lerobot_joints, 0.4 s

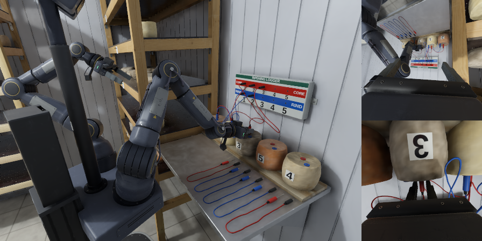R joints -34 52 -65 115 -6 -47 30, 610 -346 1021, 93 -27 -24, 27 96 -1, 22. L joints -31 -39 8 113 4 64 -17, 230 104 1292, 52 -63 -58, 77 64 0, 110. Torso joints 519. Base. Camera -213 -681 1404, 67 65 -36, 68 -73 -5
{"right_j1.pos": -34.3, "right_j2.pos": 51.7, "right_j3.pos": -64.8, "right_j4.pos": 114.7, "right_j5.pos": -6.4, "right_j6.pos": -46.9, "right_j7.pos": 29.7, "right_grip.pos": 20, "left_j1.pos": -31.0, "left_j2.pos": -38.7, "left_j3.pos": 8.5, "left_j4.pos": 113.3, "left_j5.pos": 4.0, "left_j6.pos": 64.2, "left_j7.pos": -17.1, "left_grip.pos": 100, "t1.pos": 518.7, "forward.pos": 0.0, "left.pos": 0.0, "turn_left.pos": 0.0}

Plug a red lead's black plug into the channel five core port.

{"right_j1.pos": -34.2, "right_j2.pos": 51.6, "right_j3.pos": -64.8, "right_j4.pos": 114.7, "right_j5.pos": -6.7, "right_j6.pos": -46.7, "right_j7.pos": 29.7, "right_grip.pos": 17, "left_j1.pos": -31.0, "left_j2.pos": -38.8, "left_j3.pos": 8.5, "left_j4.pos": 113.4, "left_j5.pos": 4.0, "left_j6.pos": 64.2, "left_j7.pos": -17.1, "left_grip.pos": 100, "t1.pos": 518.7, "forward.pos": -0.1, "left.pos": 0.0, "turn_left.pos": 0.0}
